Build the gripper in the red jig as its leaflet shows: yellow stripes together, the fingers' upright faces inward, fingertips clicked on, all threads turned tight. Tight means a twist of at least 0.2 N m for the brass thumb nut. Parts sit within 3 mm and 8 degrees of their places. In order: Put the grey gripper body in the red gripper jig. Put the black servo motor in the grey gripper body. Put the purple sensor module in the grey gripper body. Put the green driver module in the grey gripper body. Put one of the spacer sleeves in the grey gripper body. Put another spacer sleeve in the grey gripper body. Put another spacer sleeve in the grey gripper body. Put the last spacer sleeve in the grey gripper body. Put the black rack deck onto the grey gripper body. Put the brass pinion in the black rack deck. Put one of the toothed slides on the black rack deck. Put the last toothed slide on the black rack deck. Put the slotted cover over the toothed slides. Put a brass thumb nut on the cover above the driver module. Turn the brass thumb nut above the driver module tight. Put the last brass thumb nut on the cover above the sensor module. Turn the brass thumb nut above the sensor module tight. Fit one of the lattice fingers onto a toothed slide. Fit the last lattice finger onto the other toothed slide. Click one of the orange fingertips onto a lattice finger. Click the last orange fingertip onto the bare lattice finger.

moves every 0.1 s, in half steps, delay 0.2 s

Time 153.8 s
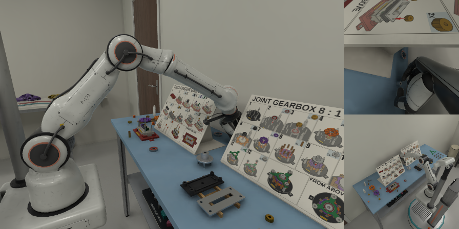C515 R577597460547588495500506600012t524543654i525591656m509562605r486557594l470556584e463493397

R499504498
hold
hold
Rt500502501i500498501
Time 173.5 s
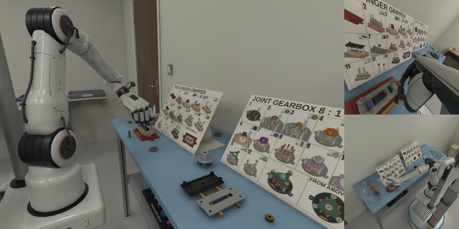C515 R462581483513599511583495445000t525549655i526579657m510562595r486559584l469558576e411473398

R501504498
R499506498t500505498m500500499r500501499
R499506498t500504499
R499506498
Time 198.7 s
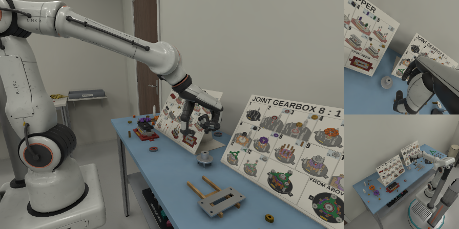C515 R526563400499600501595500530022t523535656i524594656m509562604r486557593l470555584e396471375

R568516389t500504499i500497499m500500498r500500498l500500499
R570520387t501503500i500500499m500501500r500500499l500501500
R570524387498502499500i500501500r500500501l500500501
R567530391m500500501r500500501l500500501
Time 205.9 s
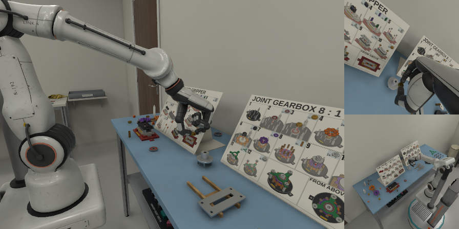C515 R516564416502600497594499533004t524547654i526581656m509563591r486560582l469559574e389472370

R427488608502490501500
R425496609502490501500
R427504608502492501500
R426508613503492503500
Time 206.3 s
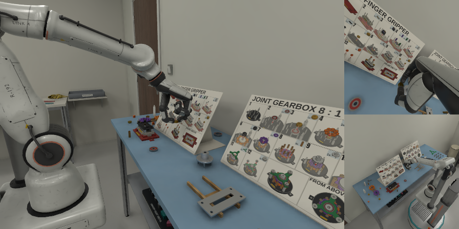C515 R500561439503600497592498539004t524547654i526581656m509563591r486560582l469559574e390473362

R427514610
R427518610503496503500
R429522608
R429526608505498503500
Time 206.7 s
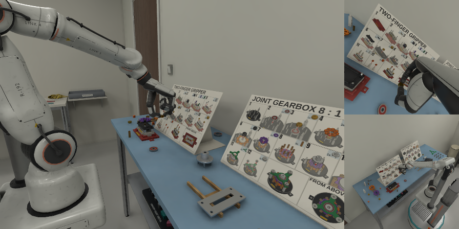C515 R484563463503600498590498543004t524547654i526581656m509563591r486560582l469559574e400472363

R430534605
R433540600
R443548585503498503500
R458550564
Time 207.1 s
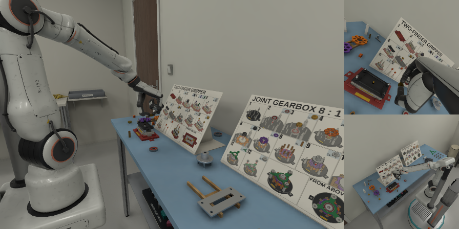C515 R470568483503600499590498544004t524547654i526581656m509563591r486560582l469559574e406470373

R475546536
R490538515
R499522502
hold
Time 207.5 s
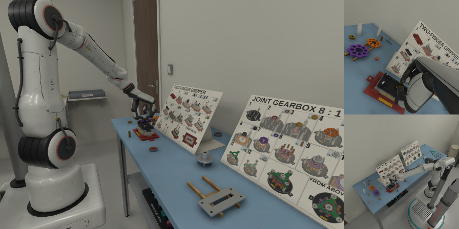C515 R460579498502600499590499544004t524547654i526581656m509563591r486560582l469559574e410471387

hold
R499498498502500501500
hold
hold
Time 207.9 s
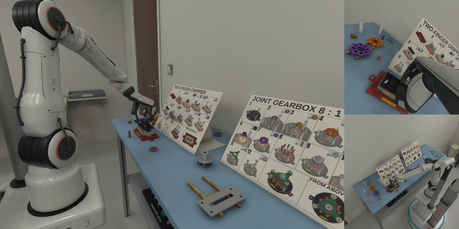C515 R460582498501600500590499545004t524547654i526581656m509563591r486560582l469559574e410471388

hold
hold
R503500495
hold
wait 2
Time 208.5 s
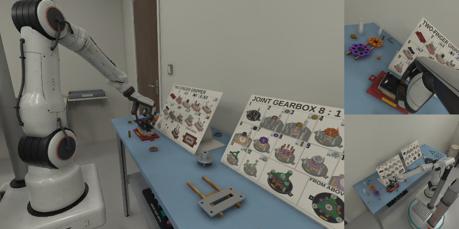C515 R460582498501600500590499544004t524547654i526581656m509563591r486560582l469559574e410471388

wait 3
R501498496
R501500496501500498500
hold
R499502498501500498500
R501502498501500498500
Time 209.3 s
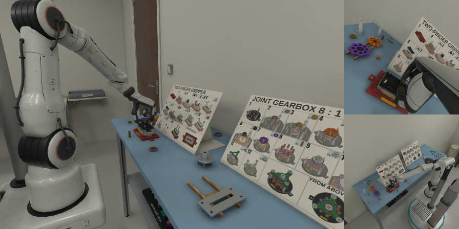C515 R460582498502600501590498544004t524547654i526581656m509563591r486560582l469559574e410471388

R501502498501500498500
R501502498
R499502498
R499504498
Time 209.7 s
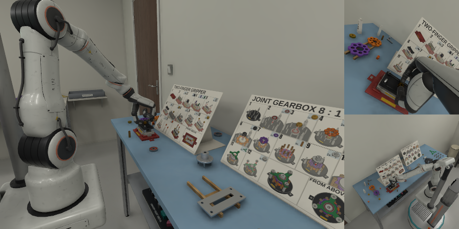C515 R461583498503600502590496544004t524547654i526581656m509563591r486560582l469559574e410471388

hold
R499504498
hold
R501504498
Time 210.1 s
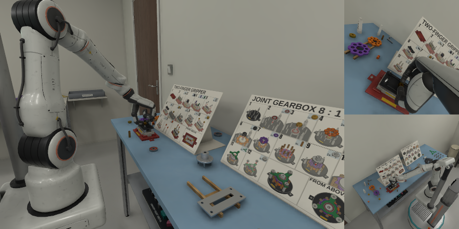C515 R460584498503600502590496544004t524547654i526581656m509563591r486560582l469559574e410471388

R501504498
hold
R499506496
R499508496
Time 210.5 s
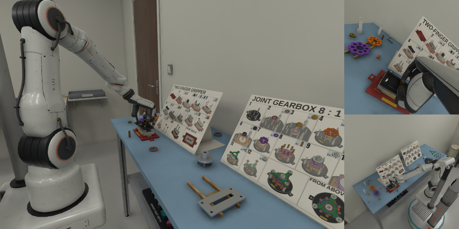C515 R461584498503600502590496544003t524547654i526581656m509563591r486560582l469559574e410471389

R501498498
R501498498
hold
hold
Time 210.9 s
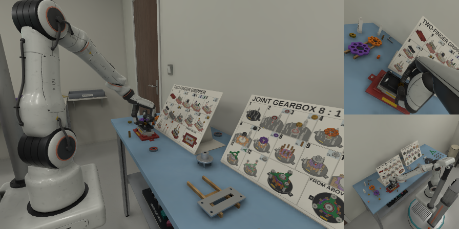C515 R460584498503600502590496544003t524548654i526581656m509563591r486560582l469559574e410471388

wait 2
Rt501502500
Rt500501500i500498499
Rt500499500i500501500
hold
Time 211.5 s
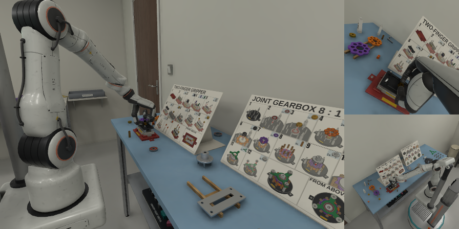C515 R461584498503600502590496544003t524547654i526581656m509563591r486560582l469559574e410471388

Rt500498500i500502500
Rt500497500i500502500
Rt500494501i499505500m500500501r500500501l500500501
Rt500493501i499508500m500499507r500499503l501498505
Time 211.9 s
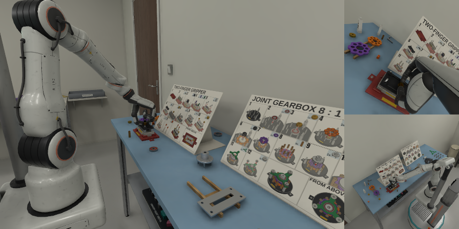C515 R461584498503600502590496544005t524547654i526583656m509563591r486560582l469559574e410471388

Rt500494501i498508500m500500508r500496505l500499505
Rt500495501i499506500m500500509r500496506l500500504
Rm500499507r500497505l501498505
Ri500499500r500500503
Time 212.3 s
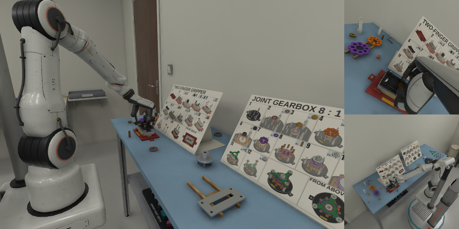C515 R461584498503600502590496544015t524540654i524592656m509563599r486557586l469557579e410471388

Ri500497500r500500503l501498504
Rt500499501m500500501r500501502
Rr500501502
Rt501501501i500500499r500502502
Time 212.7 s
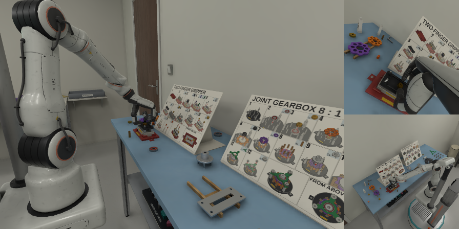C515 R461584498503600502590496544016t524539654i524592656m509561604r486556590l470555583e410471388

R499490496t500501500i500499499
R499478496t500504499i500496499m500500498r500501498l500501498
R505464490m500500495r500500496l501501496
R515454479500498500500t500503499i500497499r500500496
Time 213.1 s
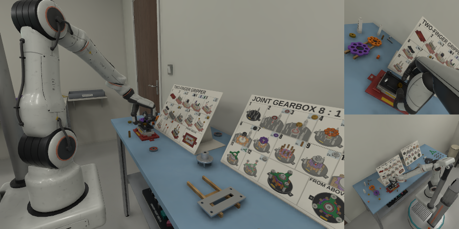C515 R460583497503600502590496544015t524540655i525591656m509561605r486557593l470555584e410471388

R534448457501494502500t500499501i500502501m499500503r500500503l500499502
R550450434499494502500t500500501m500500503r500500503l500500503
R563454413499494502500m500500503r500500503l500500503
R569458406497492503500m500501502r500500501
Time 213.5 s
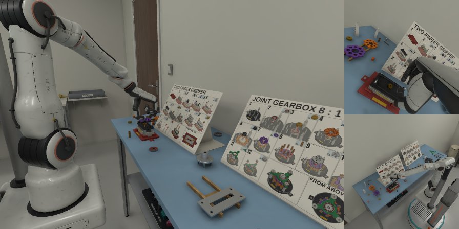C515 R466573491503600502588497547011t524542654i525589656m509561603r486557592l470555583e409470380

R573464400497492503500
R574472402496492501500
R573480400496492501500
R575484398496494501500
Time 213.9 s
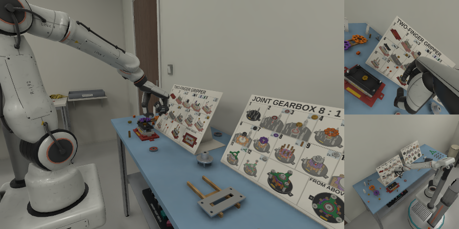C515 R481565471500600501586500552012t524543654i525591657m509562605r486557593l470556584e402471367

R573490400496496499500
R573498400496494499500
R577506397498494499500
R575512399497496497500
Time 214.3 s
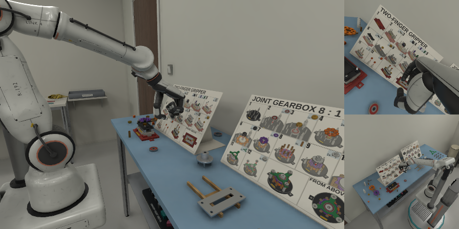C515 R499562447499600499582502557012t524543654i525591657m509562605r486557593l470556584e393472367

R576514401497496497500
R576516401499494498500
R578518401499492498500
R576516403499492496500
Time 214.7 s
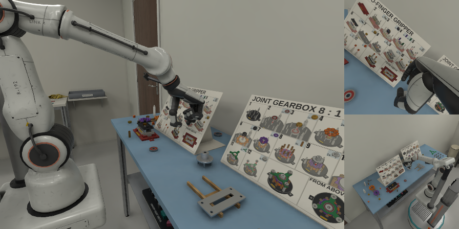C515 R514565428499600500581501559012t524543654i525591657m509562605r486557593l470556584e395471372

R569512414499492496500
R560510425499494498500
R545508446499496498500
R529506463499496498500
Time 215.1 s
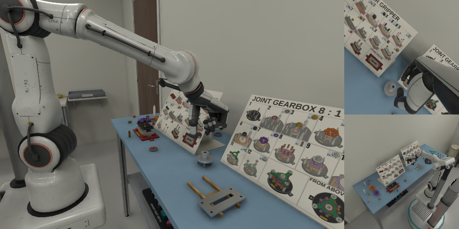C515 R530568408500600501577499564012t524543654i525591657m509562605r486557593l470556584e408470376

R515504479499498498500
hold
hold
R498498501
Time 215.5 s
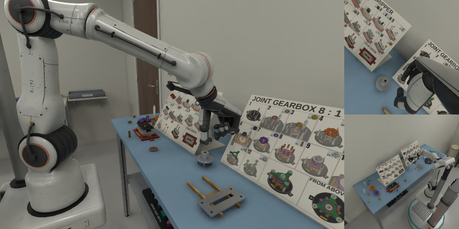C515 R536569401500600502575499566012t524543654i525591657m509562605r486557593l470556584e417471376

hold
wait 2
R497498503
hold
R498500501
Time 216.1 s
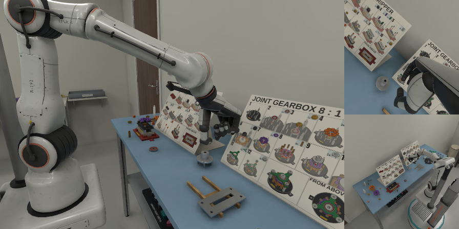C515 R536569401501600501576499566012t524543654i525591657m509562605r486557593l470556584e416471376

hold
hold
B500498500
B500490500
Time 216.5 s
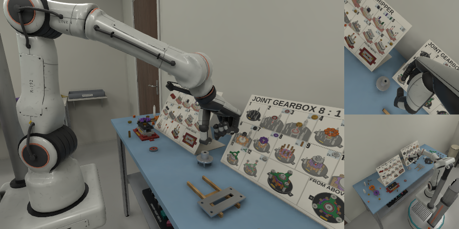C515 R536569402501600501576499566012t524543654i525591657m509562605r486557593l470556584e416471376

R499498498 B500478500
B499465500
B499453500
B499444500
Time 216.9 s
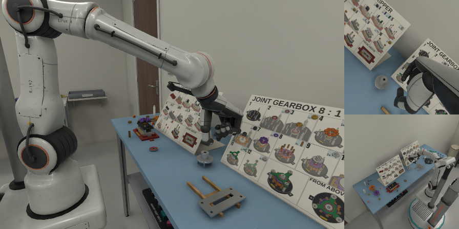C515 R539569397501600501576499566012t524543654i525591657m509562605r486557593l470556584e420471369

B499440499
B499438499
B499439500
B499442500
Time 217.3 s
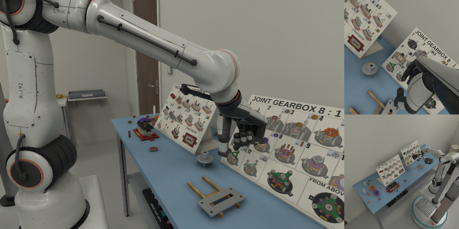C515 R548569377501600501576499565012t524543654i525591657m509562605r486557593l470556584e428471352

B499448500
B499458500
B499468500
B500482499
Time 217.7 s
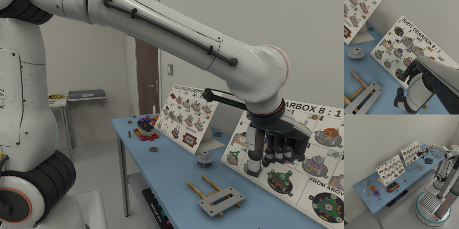C515 R560569352501600502576499565012t524543654i525591657m509562605r486557593l470556584e441471325

hold
hold
hold
hold
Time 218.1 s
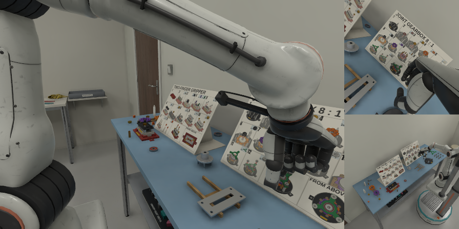C515 R563569346501600502576498565012t524543654i525591657m509562605r486557593l470556584e443471321

hold
hold
hold
hold
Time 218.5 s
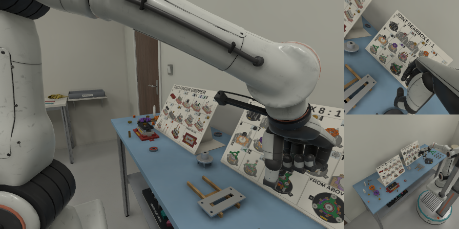C515 R563569346501600501576499565012t524543654i525591657m509562605r486557593l470556584e443471321

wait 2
R510490485
R522480467
R540464445
R556452432499498498500
R569442422501498498500
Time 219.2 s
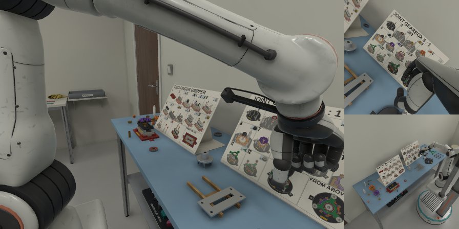C515 R566566342501600501576499565012t524543654i525591657m509562605r486557593l470556584e445471321

R579440426504498499500
R595454438502496501500
R607474453501496502500
R614496470500496500500
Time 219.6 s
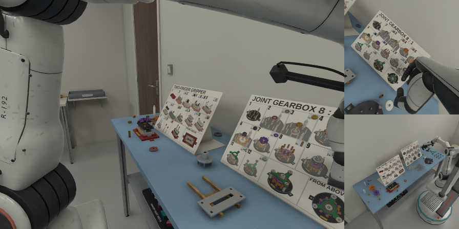C515 R583554326502600503574497567012t524543654i525591657m509562605r486557593l470556584e457473317

R615508482499496498500
R608520492498496499500
R602528500
R591534505497498497500
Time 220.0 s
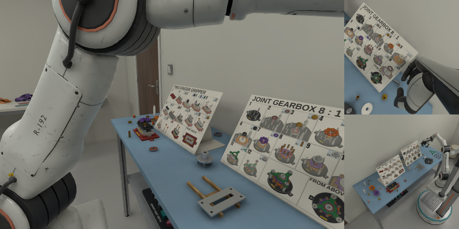C515 R610555320499600503572499570012t524543654i525591657m509562605r486557593l470556584e488489311

R576540505497498497500
R569544507
R561550510499498496500
R548564513
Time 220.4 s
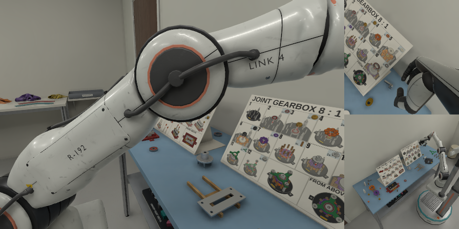C515 R626562320499600501571500571012t524543654i525591657m509562605r486557593l470556584e503504309

R532570516
R514556513499500498500
R501534510
R498516507
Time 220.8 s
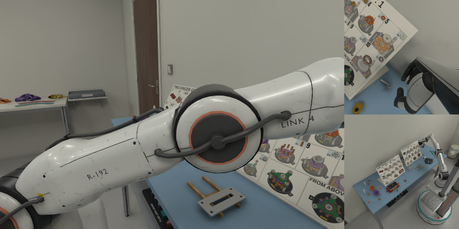C515 R635577323499600501570500572012t524543654i525591657m509562605r486557593l470556584e514521309

hold
R498496501499500498500
hold
R498498501
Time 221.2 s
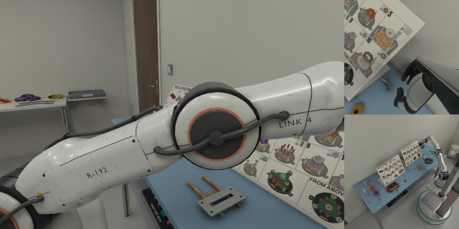C515 R635579323500600501570500572012t524543654i525591657m509562605r486557593l470556584e513519310

hold
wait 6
R496496501
hold
hold
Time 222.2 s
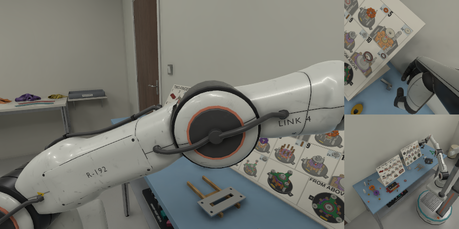C515 R635579323500600500570500572012t524543654i525591657m509562605r486557593l470556584e513519310

R496498501
hold
R496498501
R493514504
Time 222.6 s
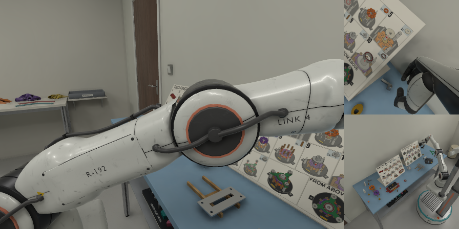C515 R635579323500600500570500572012t524543654i525591657m509562605r486557593l470556584e513519310

R488532508498502501500
R485552513
R484562515
R486558510
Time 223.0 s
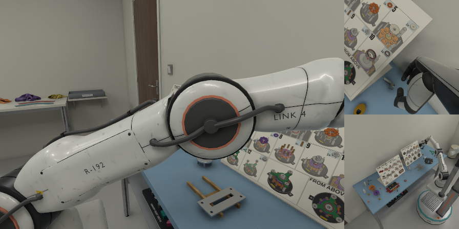C515 R633584324499600500570501571012t524543654i525591657m509562605r486557593l470556584e512517310

R493540504
R496518501
hold
R498498501
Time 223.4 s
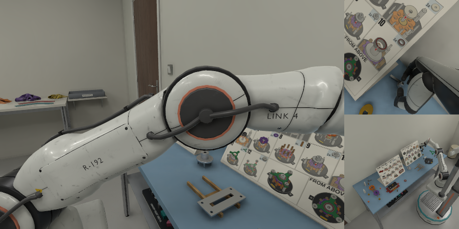C515 R631596326499600499570501571012t524543654i525591657m509562605r486557593l470556584e510514311

hold
Rt500504500i500495500
Rt500505500
Ri500495500
Rt500503500i501495500
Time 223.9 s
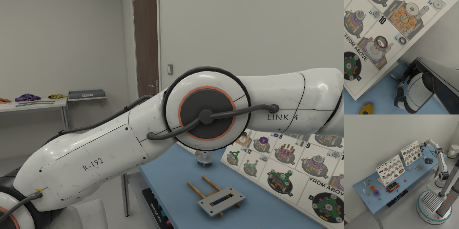C515 R631596326500600500570501571009t524545654i525588657m509562605r486557593l470556584e510514311

Ri501495500
Rt500502500i501495500
Rt500503500i500495500
Rt500504500i500494500
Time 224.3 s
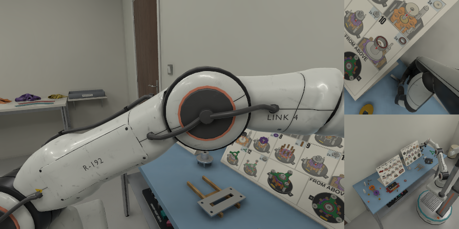C515 R631596326500600500570501571002t524549655i526583657m509562605r486557593l470556584e510514311

Rt500504500i500494500
Rt500500499i500498498
Rt501503497i501495496m500500498r500500498l500500498
Rt501507496i502493495m500499495r500500496l501500496
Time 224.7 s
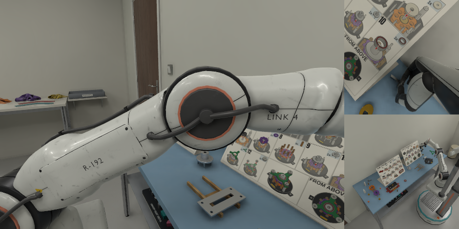C515 R631596326500600500570501571000t524551655i526579658m509562605r486557593l470556584e510514311

Rt501509497i501492496r500500496
Rt501509497i501492496m500500495r500500496l501501496
Rm500500495r499500496l501501496
Rr499500496
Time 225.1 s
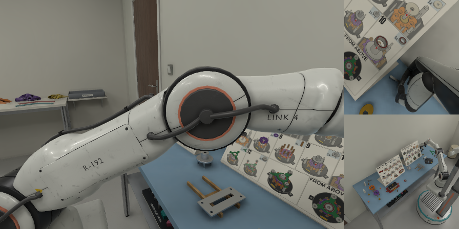C515 R631596326500600500570501571000t524552654i526578656m509561600r486557589l470556581e510514311

Rm500500496r500501496l500501497
R498492501m500500496r500501496l500501497
R498478501
R499460498m500501496r499501497l500501497
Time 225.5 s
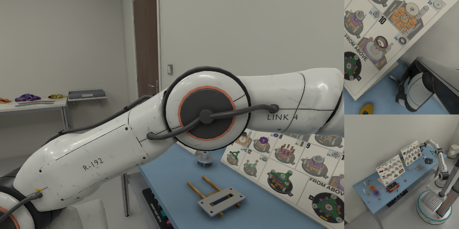C515 R631596326500600500570501571000t524552654i526578656m509562594r486557584l470558576e510514311

R502440491
R496422485499502498500
R481404478499506498500m500502498r500502499l500501499
R464396475497508497500
